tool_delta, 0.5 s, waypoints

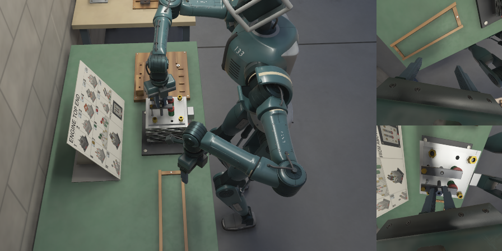R -98 1185 1044, 0 100 0, 91 0 41, 18. L 26 1170 727, 0 100 1, 61 -1 79, 82. Base. Camera 1382, 1 79 62, 100 -1 0

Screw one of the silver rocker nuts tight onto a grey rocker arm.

R500499500500500513505 L500500500
